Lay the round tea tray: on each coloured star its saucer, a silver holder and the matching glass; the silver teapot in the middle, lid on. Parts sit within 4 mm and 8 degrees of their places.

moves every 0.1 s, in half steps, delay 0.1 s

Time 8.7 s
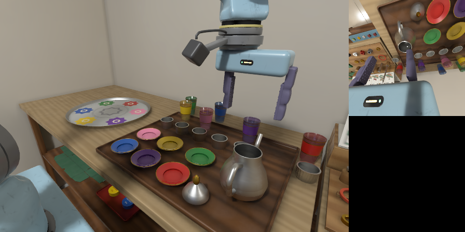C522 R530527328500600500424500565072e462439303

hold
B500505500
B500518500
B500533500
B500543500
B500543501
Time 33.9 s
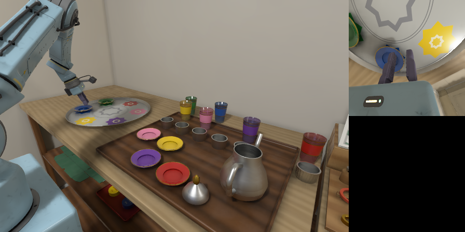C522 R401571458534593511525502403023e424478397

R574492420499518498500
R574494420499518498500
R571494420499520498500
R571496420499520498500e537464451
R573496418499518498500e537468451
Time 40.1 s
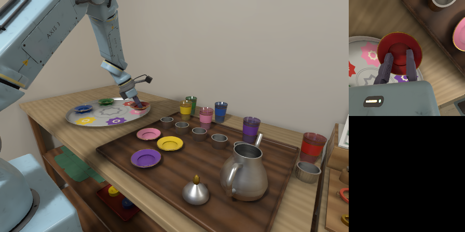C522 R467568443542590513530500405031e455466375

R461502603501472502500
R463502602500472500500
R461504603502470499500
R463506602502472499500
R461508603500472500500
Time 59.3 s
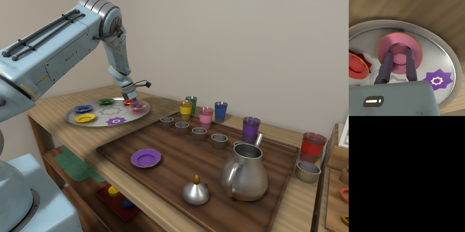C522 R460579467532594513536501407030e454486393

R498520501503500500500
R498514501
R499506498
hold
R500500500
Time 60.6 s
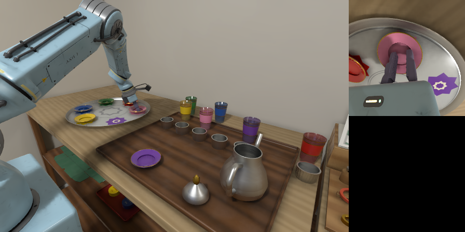C522 R460582467532594514536502407020e455487394

hold
hold
hold
R500486503
R498472504
R501460494500504500500
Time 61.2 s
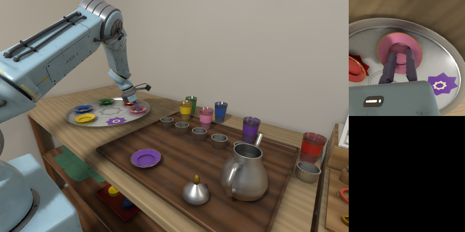C522 R460581467532594514536502407023e454487394

R505454481500508500500
R512458449500516500500
R517470421498526501500
R523480403498532501500
R522486398500534500500
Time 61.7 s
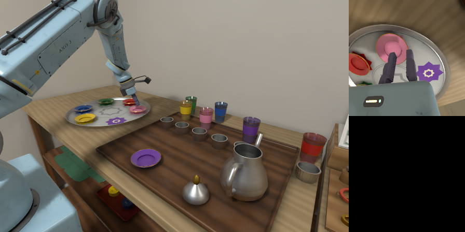C522 R462571457533594510524502403023e454476386

R522490395499534498500e508454447
R524492394497534500500
R524494394498536501500
R521494394498536501500
R521498394498534501500
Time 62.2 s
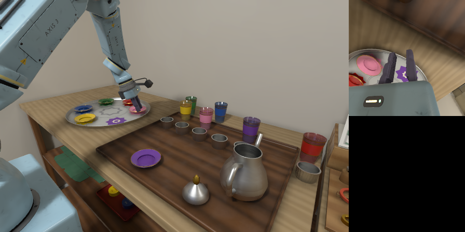C522 R469568429534594499492502400023e456463371

R522498395500534500500
R522498395499534498500
R521500397497534500500
R521502397498534501500
R521504397498534501500
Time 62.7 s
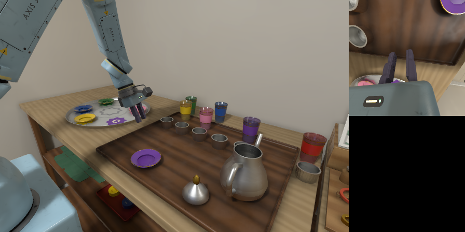C522 R475567399532594487460501409023e455454357

R521506394498534501500
R521508397500534500500
R519514404500532500500e516492466
R518520415498528501500
R512524443498518501500
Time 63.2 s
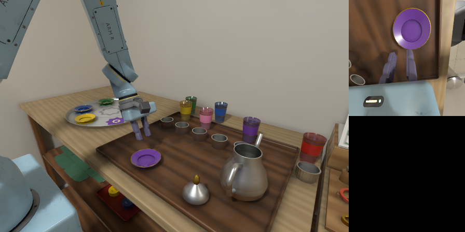C522 R480570371526594478433501426023e456449346

R504522471499510498500
R501512489
R500504497
hold
hold
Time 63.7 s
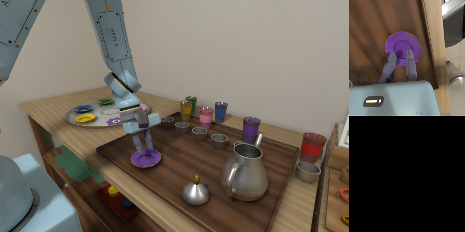C522 R482574362523594475426500433023e460451346

hold
R501524502
R501546502
R501542502
R498526501500500500510
hold
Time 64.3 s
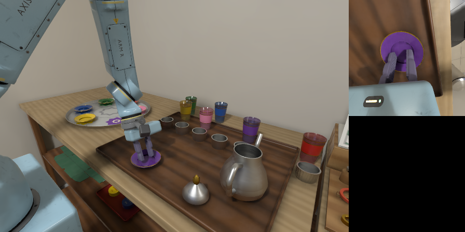C522 R482581363523594475426500433023e464455351

R500504500
hold
hold
hold
hold
hold
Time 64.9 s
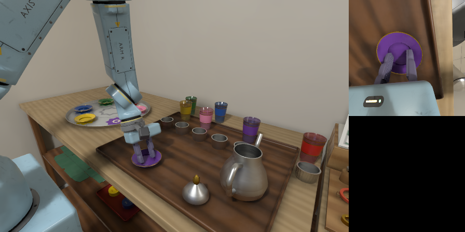C522 R482582363523594475426500433030e464456352

R503504500
R504506499
hold
hold
R502492499
R502478499
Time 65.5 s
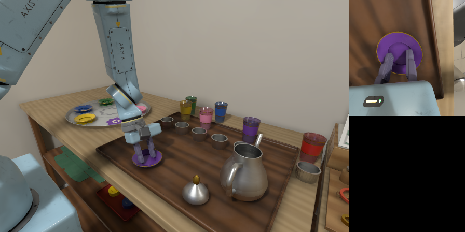C522 R482582363523594475426500433030e465456352

R498460504500498500500
R493450514500496500500
R480456535500488500500
R466468559500480500500
R456478578500474500500
